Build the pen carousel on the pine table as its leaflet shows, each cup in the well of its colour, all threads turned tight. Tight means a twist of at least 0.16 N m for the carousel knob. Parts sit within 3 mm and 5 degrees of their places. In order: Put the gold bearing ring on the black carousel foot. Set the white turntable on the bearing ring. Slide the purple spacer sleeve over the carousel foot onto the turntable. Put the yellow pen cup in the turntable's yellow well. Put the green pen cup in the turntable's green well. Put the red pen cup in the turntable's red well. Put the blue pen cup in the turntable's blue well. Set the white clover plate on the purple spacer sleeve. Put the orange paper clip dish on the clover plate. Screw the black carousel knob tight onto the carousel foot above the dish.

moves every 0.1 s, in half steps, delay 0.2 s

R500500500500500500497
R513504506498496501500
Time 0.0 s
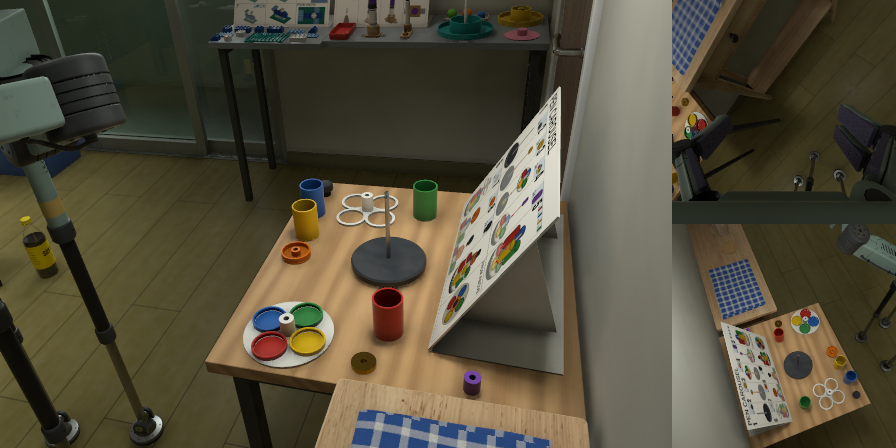C533 R373614353545586477415533458120e419563418

R535512516498492501493
R557518527495488503500
R567522534493484504492
R576524538493482504500
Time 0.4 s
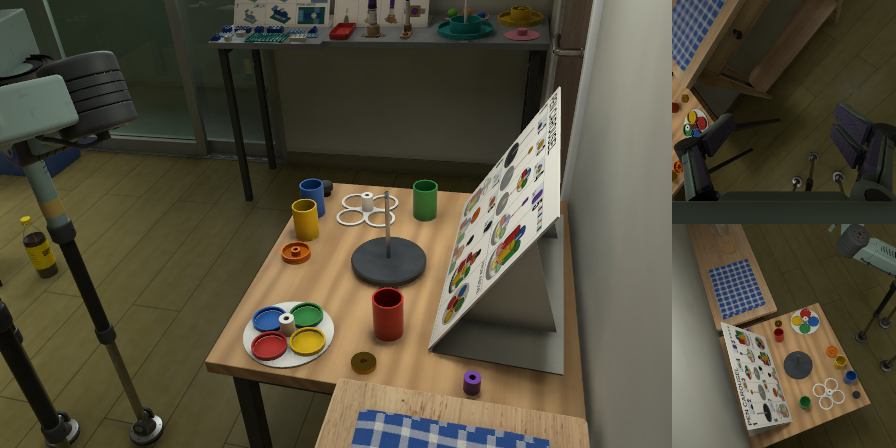C533 R382617357545586478418530451112e425564423

R584528541492480506491
R590530542492478506500
R592530543493478504491
R590528542493478504500e551528577
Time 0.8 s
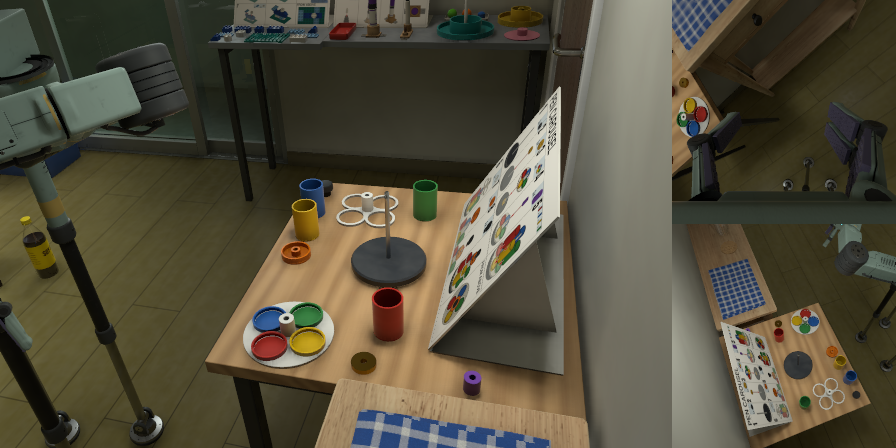C533 R401623366545587479426523437100e438567438

R592528543492478506491
R591530545492480506500
R591530545493478504491
R591530545493478504500
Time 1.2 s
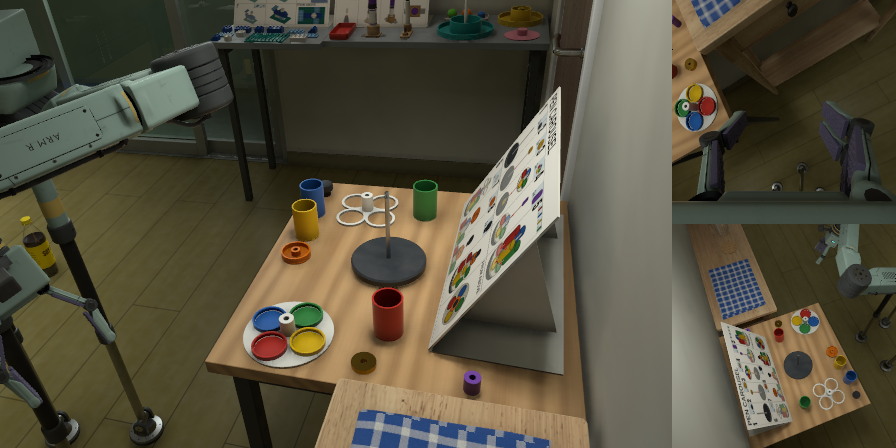C533 R421629375544588481436516425088e448573456

R591530545492478506491
R588528542490478506500
R590528542491478504492
R590528542493480504500
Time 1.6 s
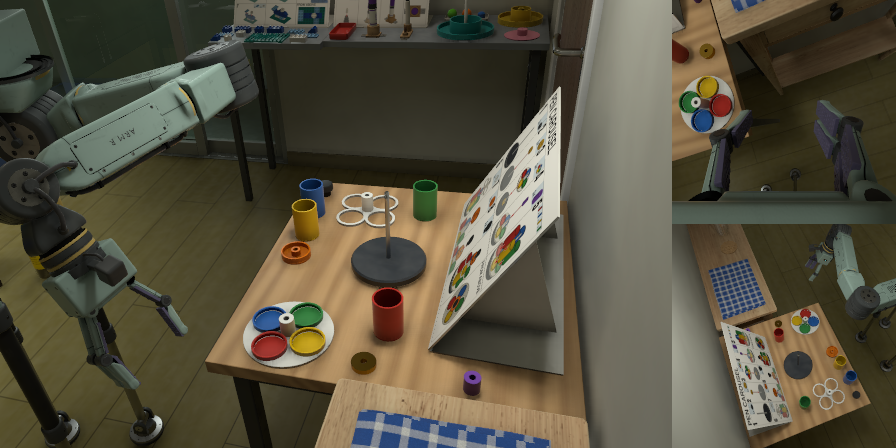C533 R439635384543588482448509415077e454579475

R589528544493480504492
R591530545491478504500
R590530542490478506492
R592530541492480506500
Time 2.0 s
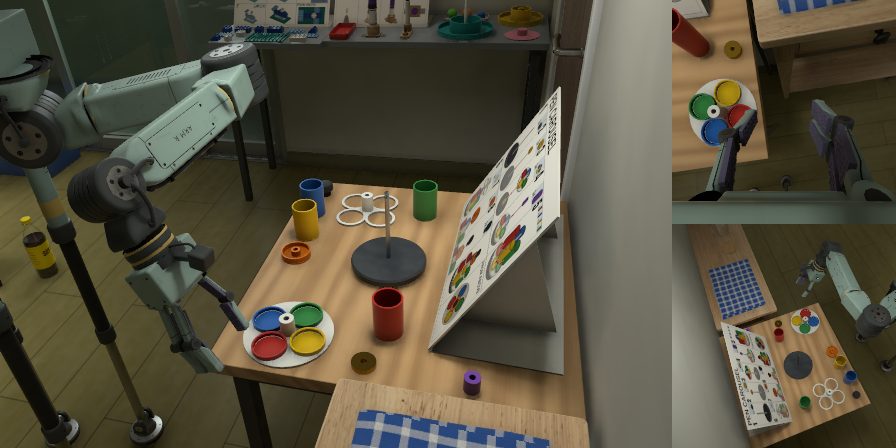C533 R459642393543589483462501408066e454585491

R591530538493480504495
R593530531493482502500
R594530520493486502500
R582526511496492501500
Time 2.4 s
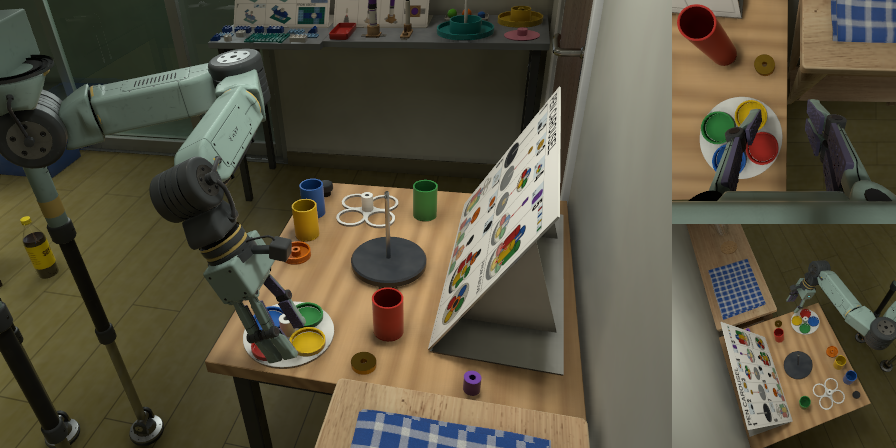C533 R480649401542590485476494403057e454591501

R564522502498496499500
R545514496
R530508496
R518504495
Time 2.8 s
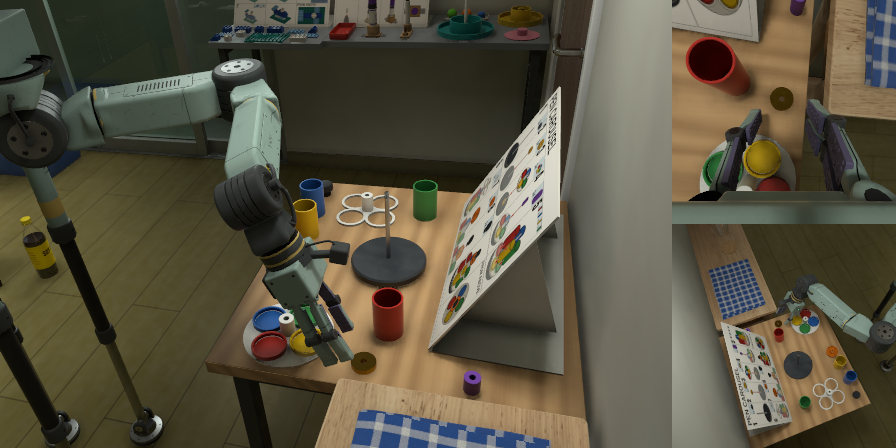C533 R495654403542590485481492402057e454595501

R512504495500500500500
hold
hold
hold
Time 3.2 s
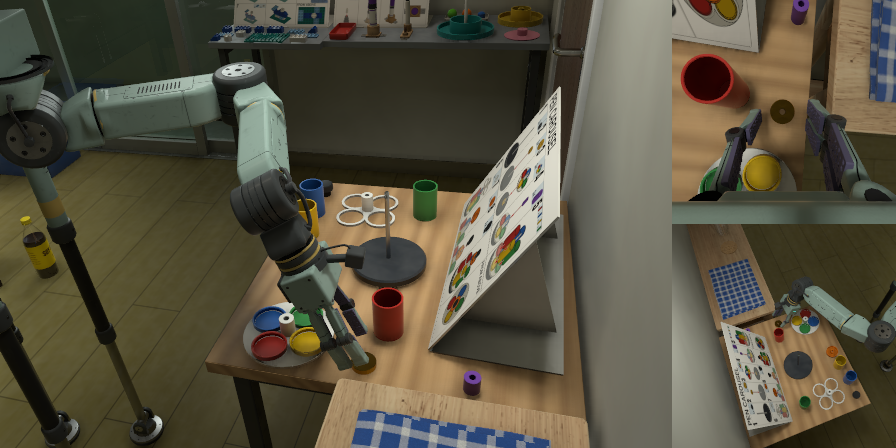C533 R498654402541590485481492402057e454596500

hold
hold
R515512498
R526524497
R521528498
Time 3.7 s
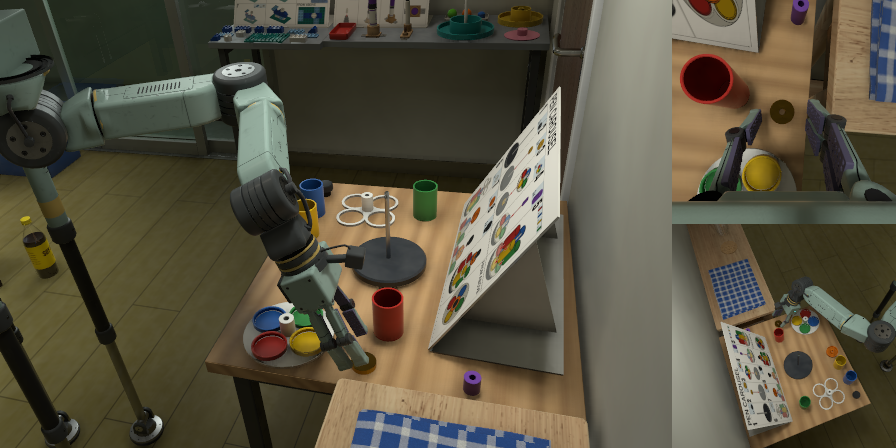C533 R498655402542590485481492402057e454596499

R511524499
R502516499
R501510498
hold
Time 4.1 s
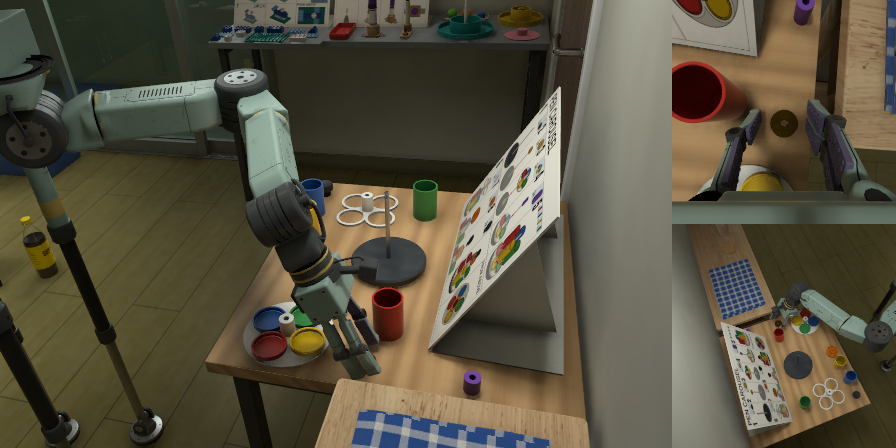C533 R502660401542590485481492402057e454599498

R500502500
R500500500500500500470
hold
hold
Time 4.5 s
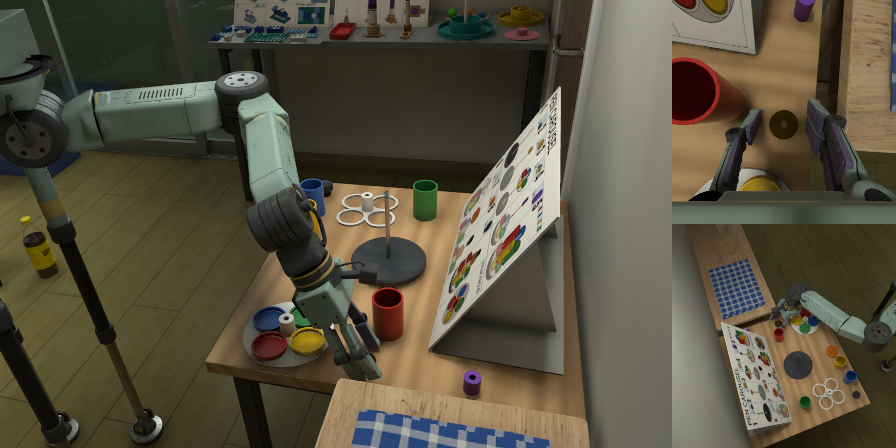C533 R502661401542590485481492402056e454600498

hold
hold
hold
hold
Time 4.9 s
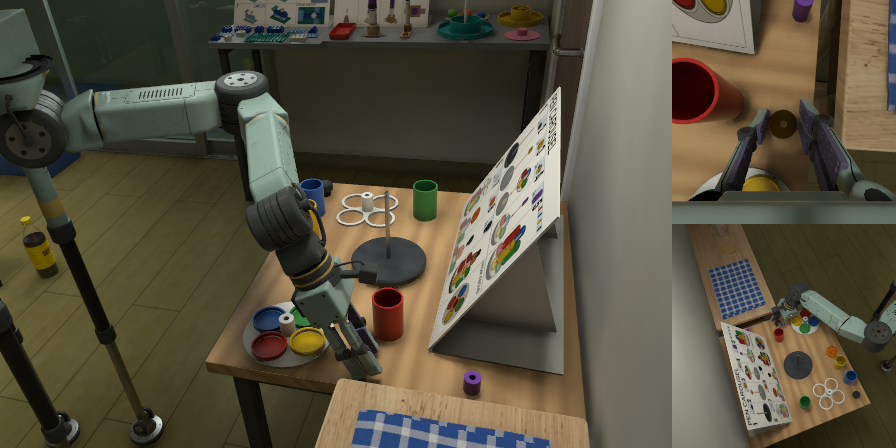C533 R502661401541590484481492402035e454600498

hold
hold
R501504502500500500490
hold
hold
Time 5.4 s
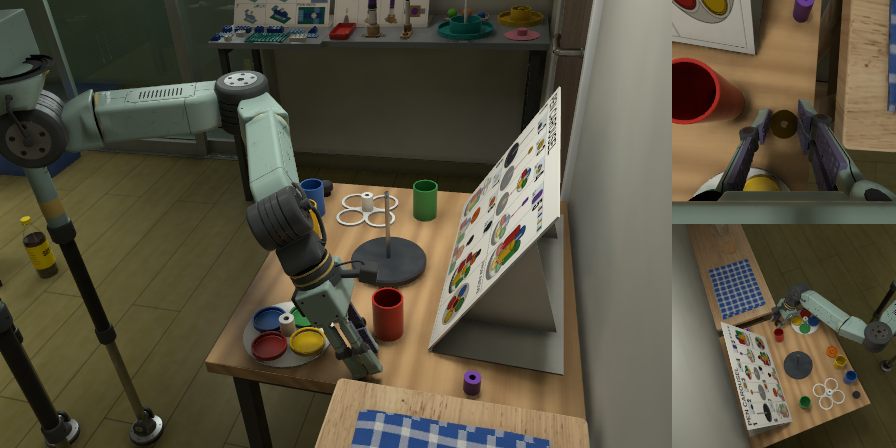C533 R502661401542590484481492402035e454600498

hold
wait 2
R493486502
R486462504
R481436515
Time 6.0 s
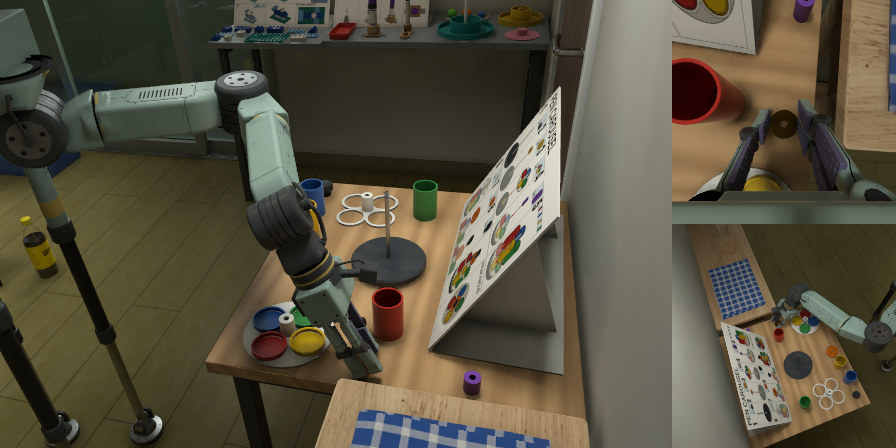C533 R501660401541590484481492402035e454599499

R483422531
R494418550500502500500
R506426566
R514436577500504500500
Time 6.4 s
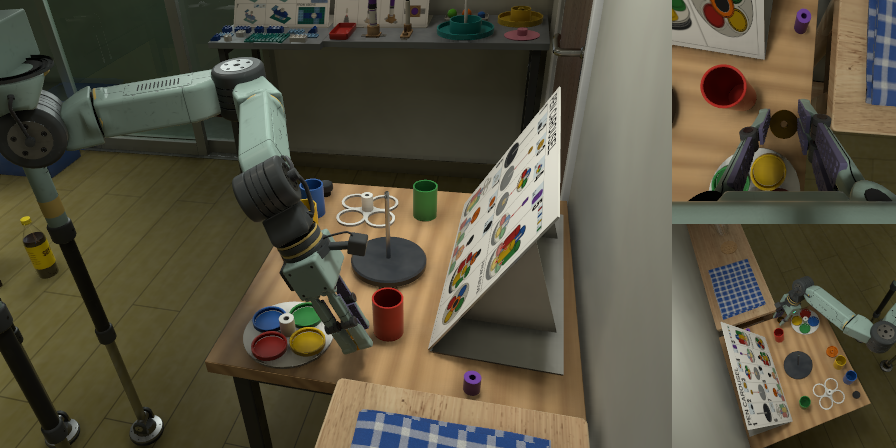C533 R498646406542589484480492402035e452591506

R518442584
R519450588502502501500
R520458591501502502500
R519464593499502502500
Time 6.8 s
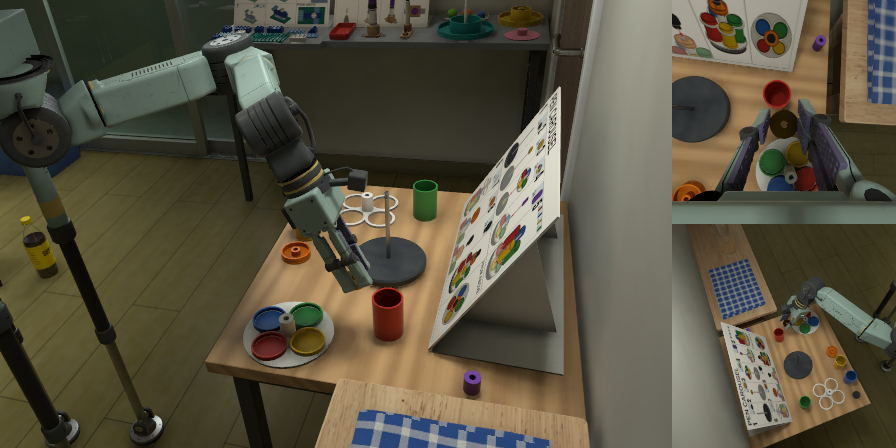C533 R502631426542589483478492403035e446585522

R519466593500502500500
R519466593
R519470587500502500500e466504546
R516476569
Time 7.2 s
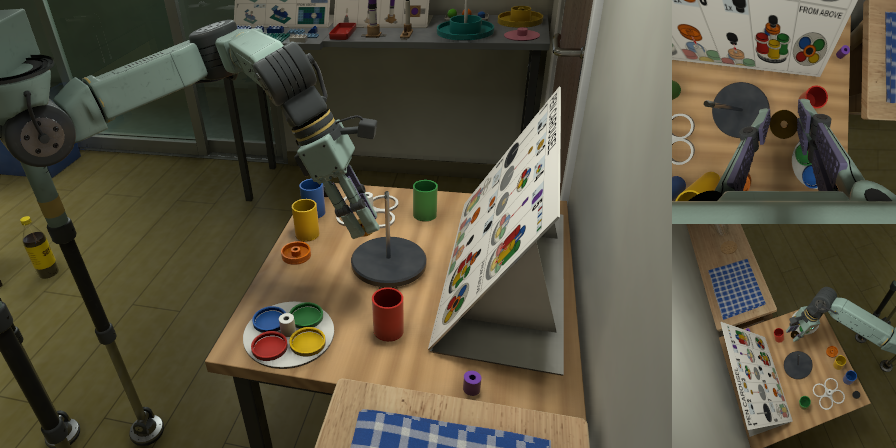C533 R506623447541589482476492403035e437584536

R511482551
R508486538
R506490524
R504494516
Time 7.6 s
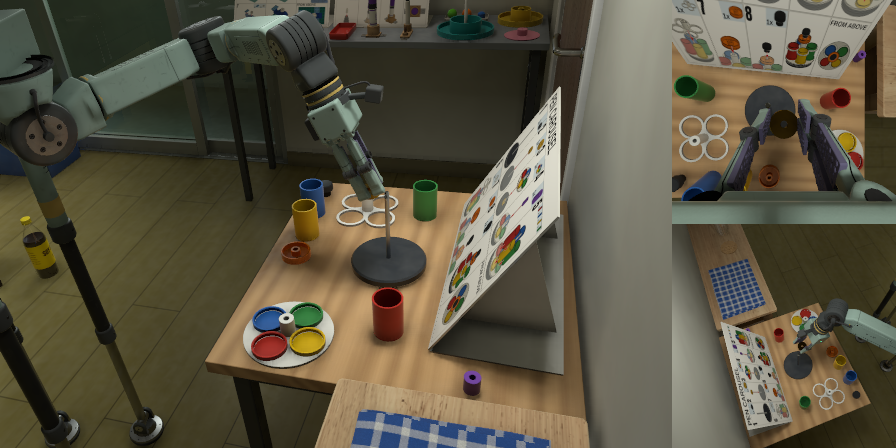C533 R509619459541589482475491403035e432585542

R502496509
hold
hold
hold
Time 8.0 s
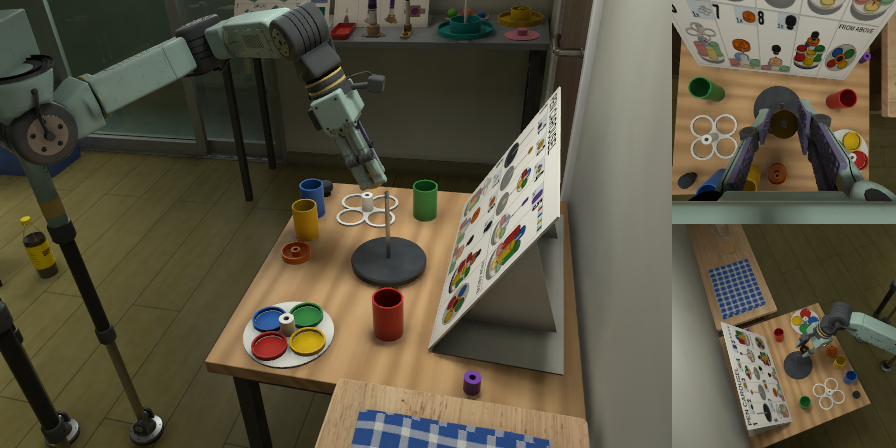C533 R509618462541590482476492403035e431585543

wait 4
R518502495
R536504491
R534510491
R520512495
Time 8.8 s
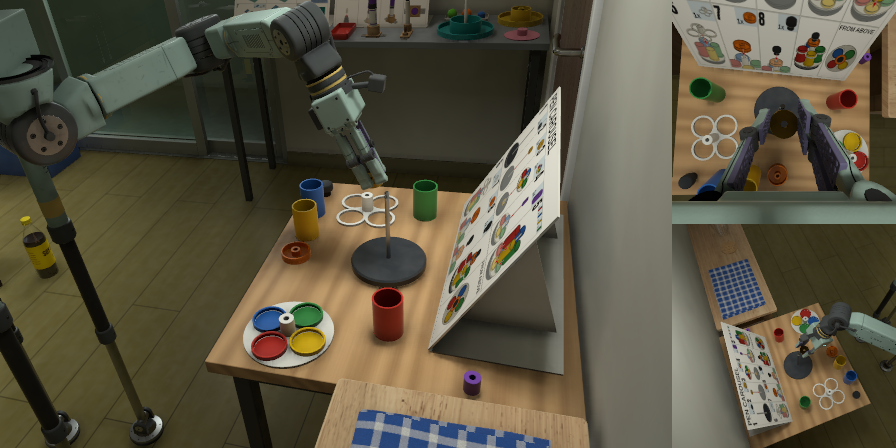C533 R512618461541590482475492403035e434585540

R509514498
R502516501
R500522500
R500528500
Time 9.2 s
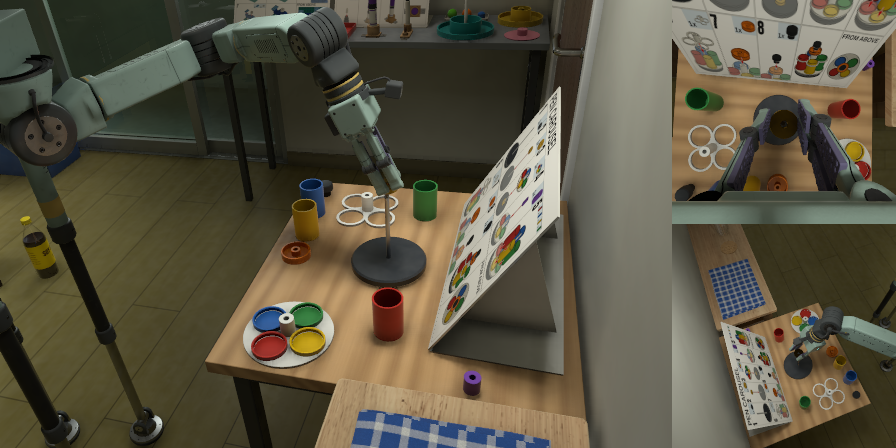C533 R516621460541590482475492403035e435586539

R498542499
R499556502
R500562500500502500500
R498568499
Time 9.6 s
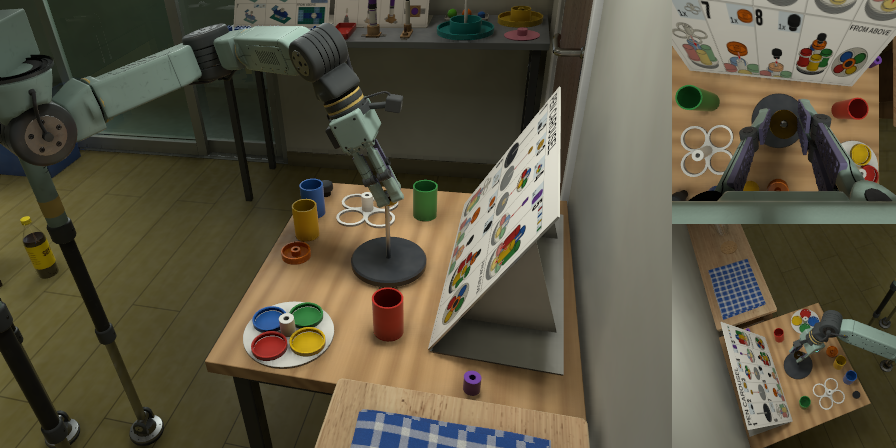C533 R516629460541589482476492403035e434591540

R500566500
R500564500
R500562500
R500554500
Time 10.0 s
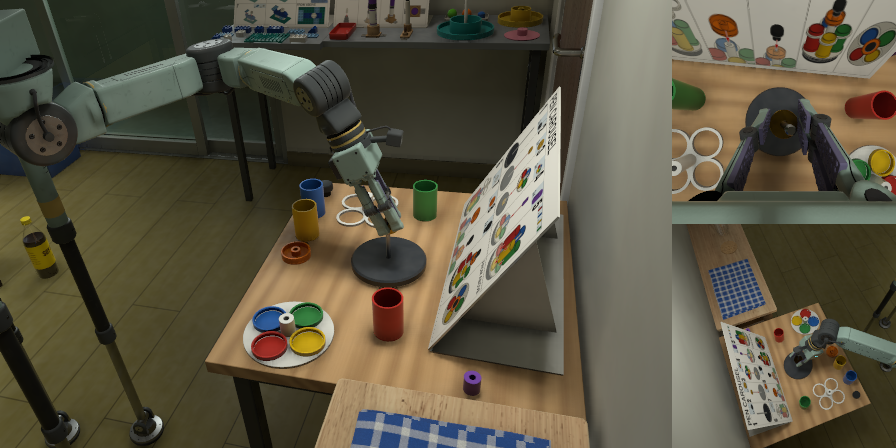C533 R516644460540590482475492404035e434598541

R500538500
R500526500
R500514500
R500510500
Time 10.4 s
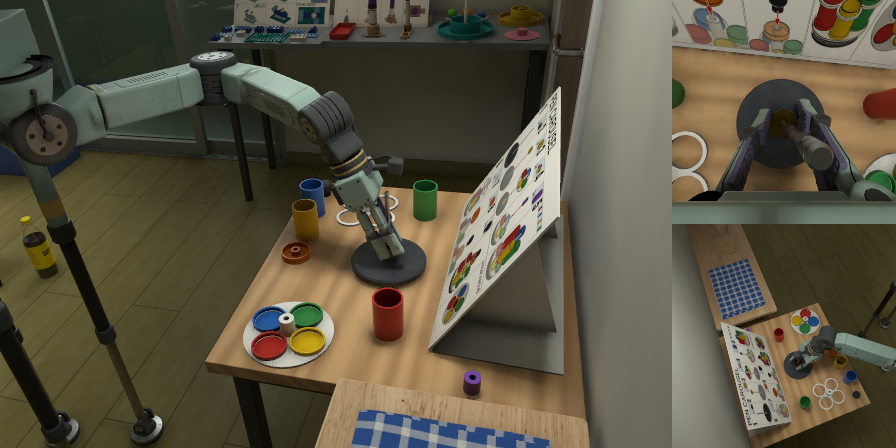C533 R516655460541590482475492404035e434603541

hold
hold
hold
R500500500500500500515
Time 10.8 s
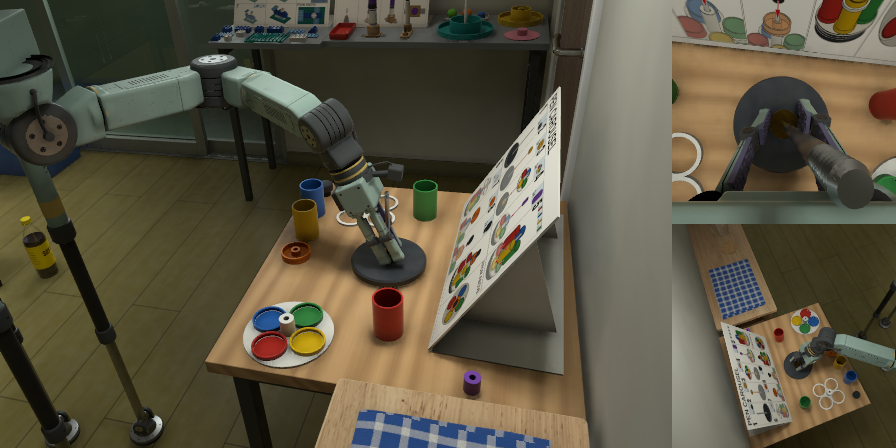C533 R516656460541590482475492404035e434604541

hold
hold
hold
hold
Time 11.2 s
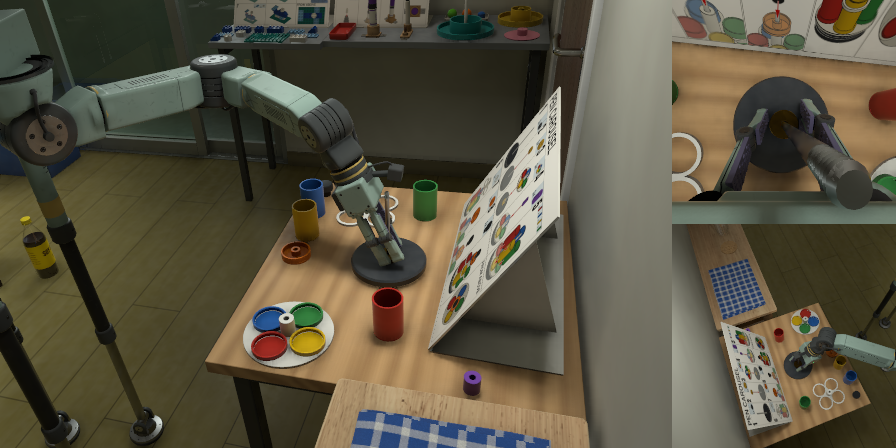C533 R516656460541590482475492404048e434604541

hold
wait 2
R483488501
R465474498499504498500
R448468487498514493500
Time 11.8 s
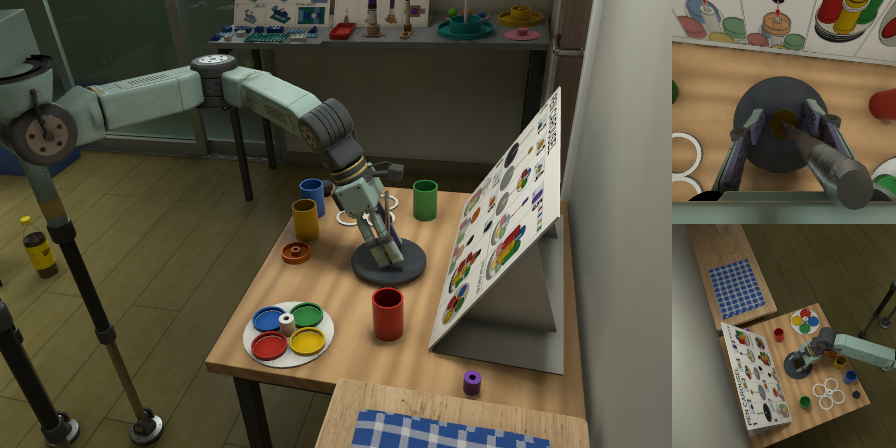C533 R513654460541589481474492404050e433603542

R435470471494524490497
R434478461493528488497
R438488453493530488500
R443496451493532488500
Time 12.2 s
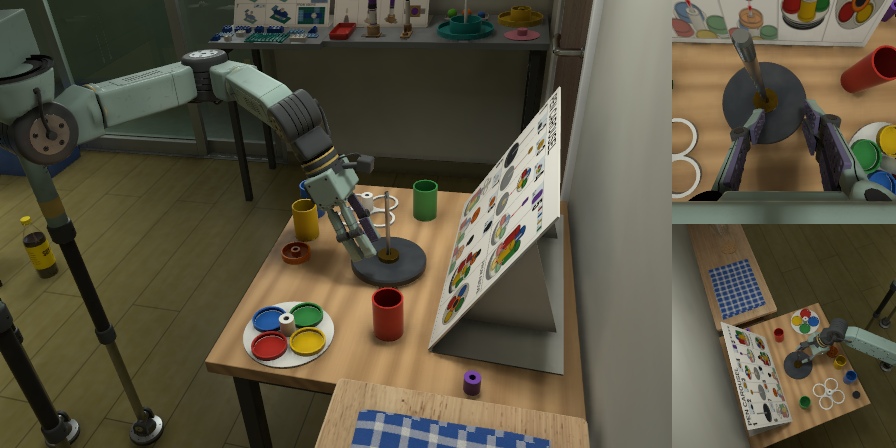C533 R500648454544585470457491410047e427603549

R446498449491534487500
R448498450492532485500
R446498447492532485500
R446498449493532488497
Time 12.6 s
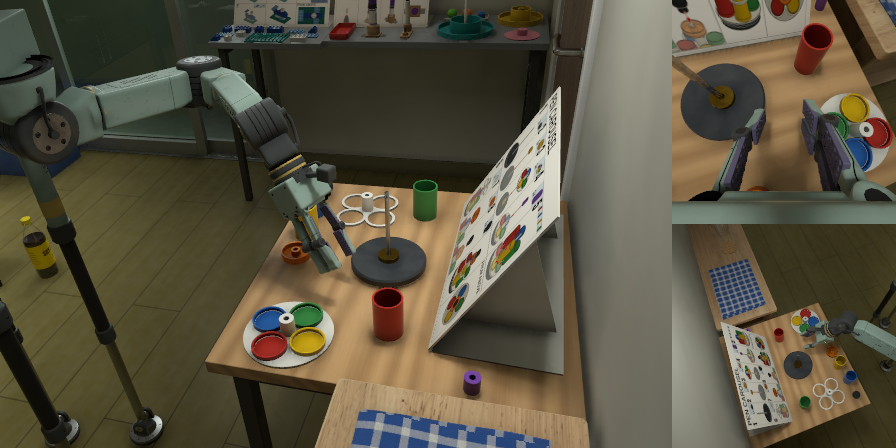C533 R489648444544579457438492422047e423608551

R447498452493532488500
R447500452492532485500
R452500455493530488500
R459498461494524490500
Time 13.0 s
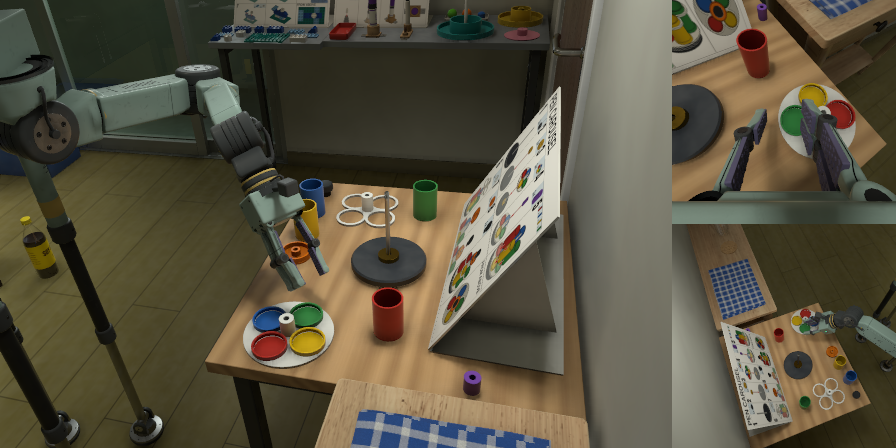C533 R477648433540572443420496440044e421612552

R467498470496518493500
R479500479497514495500
R487500488497508497500
R491500493498506499500
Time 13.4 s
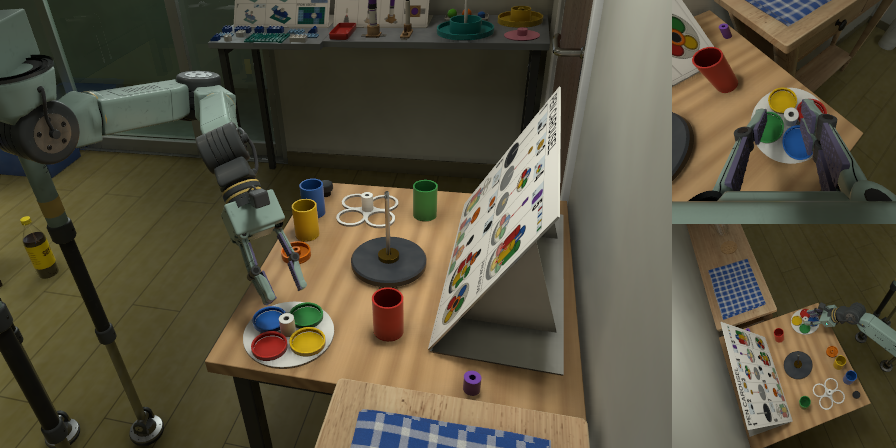C533 R470647426535567435412500453044e421615552

R495500496
hold
R499500498498500499500
R500500500
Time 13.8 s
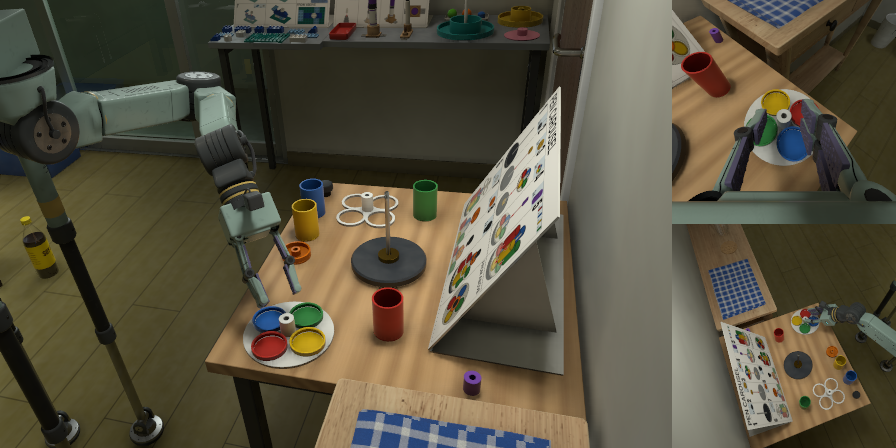C533 R469647425534567434411500455044e421615552

hold
hold
hold
R505512491
R509526484
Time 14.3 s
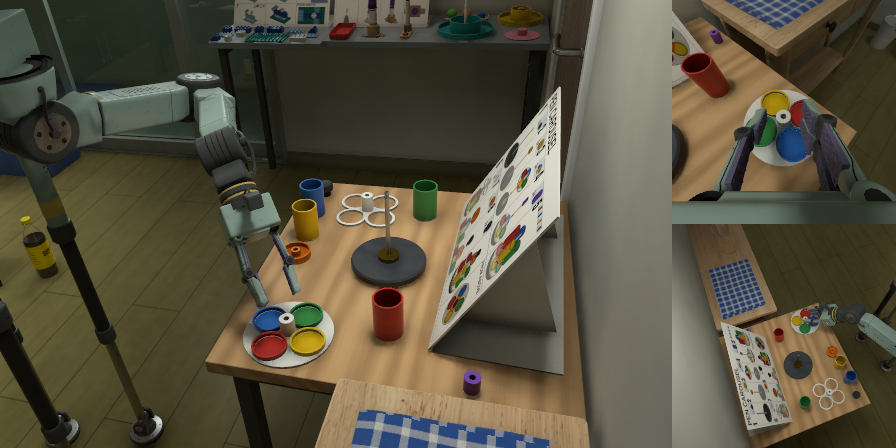C533 R469647425534566433411500455044e421616552

R509532482
R508528486
R505522491501500498500
R503516497
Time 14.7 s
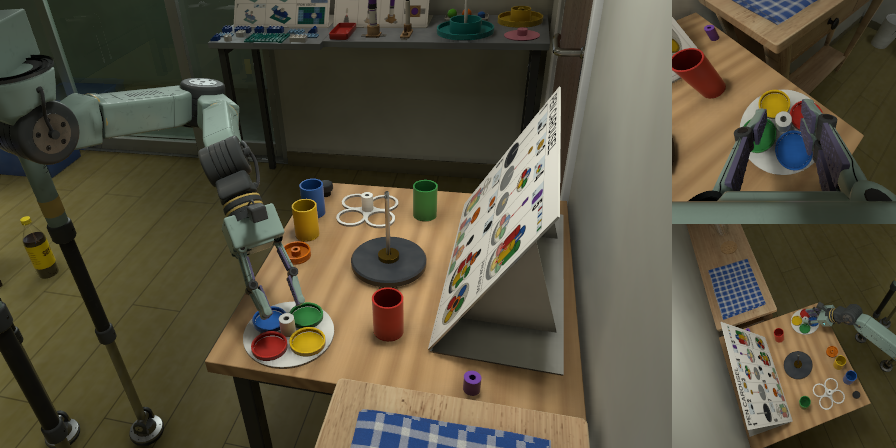C533 R470653421534566433411500455044e423620549

R500510500
R500508500
R500504500
hold
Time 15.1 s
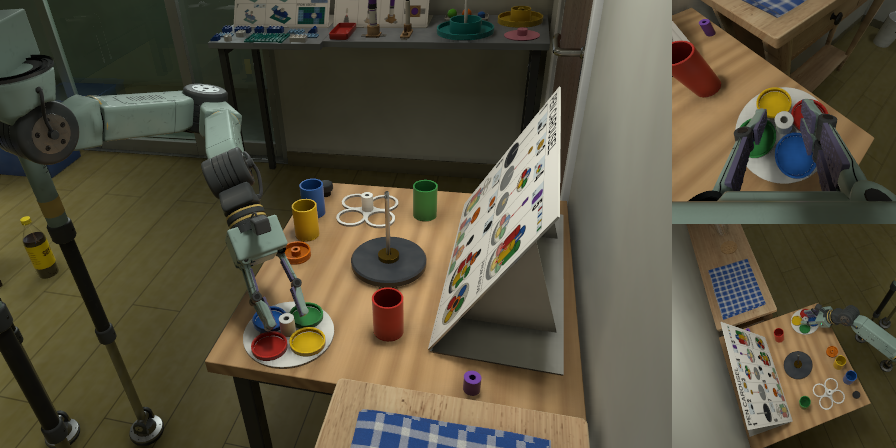C533 R471656421534566433411500455044e423621548

R500500500500500500469
hold
hold
hold
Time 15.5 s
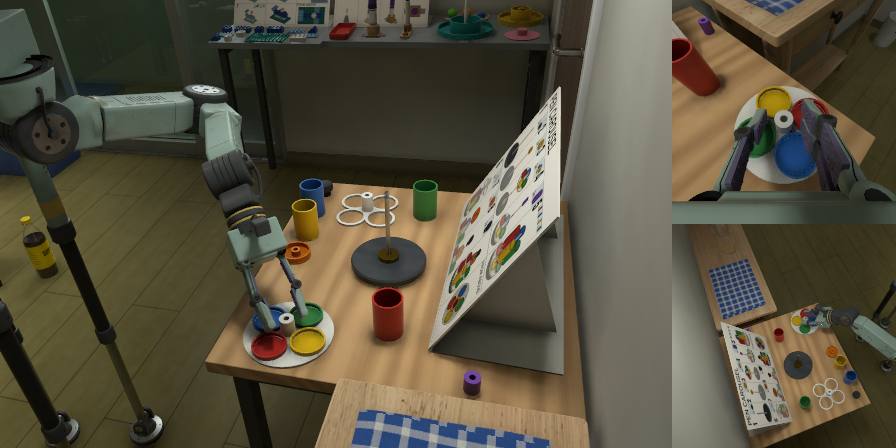C533 R471656421534566433411500455041e423622548

hold
hold
hold
hold
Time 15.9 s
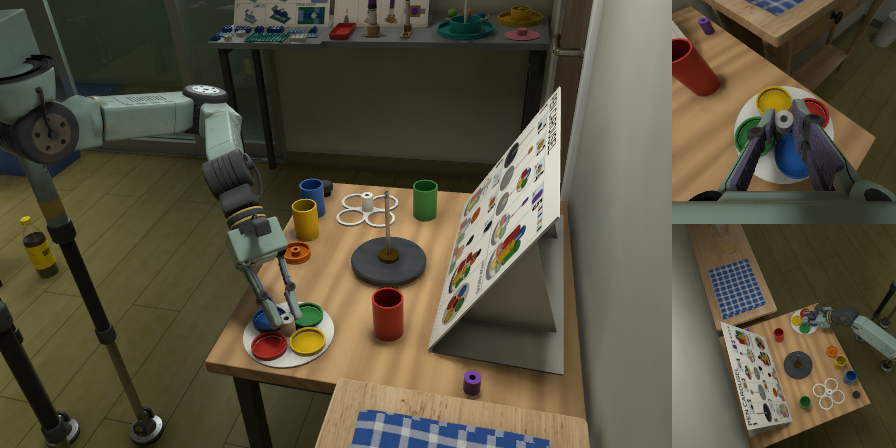C533 R471656421534566433411500455022e423622548

hold
hold
R502480507502498501500
R506458516502496501500
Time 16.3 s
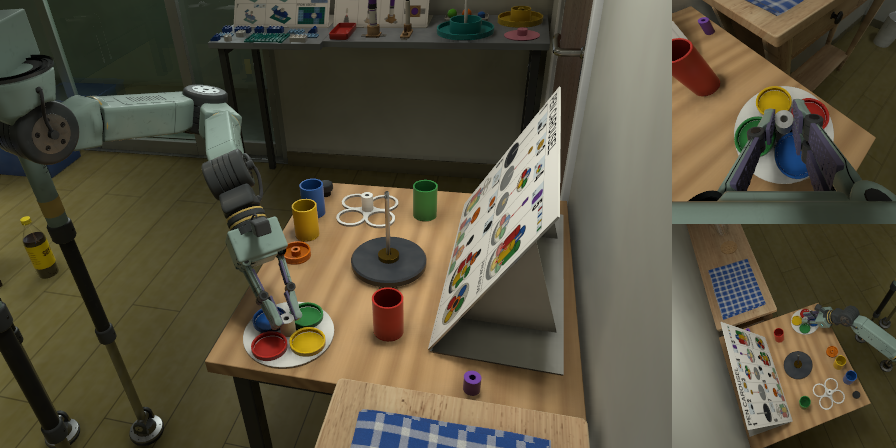C533 R471656421534566433411500454022e423622548

R513440535500490500500
R523434557498486499500
R529436573498482499500
R533440580500480500500
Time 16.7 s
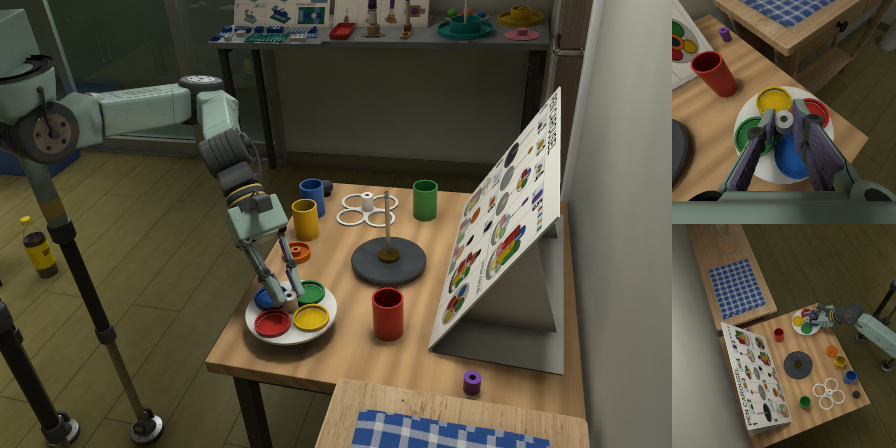C533 R474645429539566436414500448022e420615553

R535444583500478500500
R538444586500476500500
R536444585500478500500
R535444583500478500500
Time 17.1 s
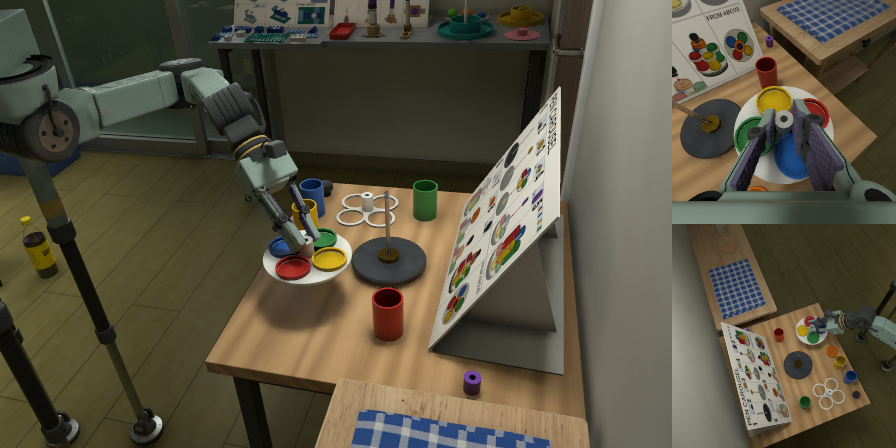C533 R483630449550566444425500433022e410607561

R534444585501478498500
R533448580501480498500
R528456568500482500500
R521466550500486500500
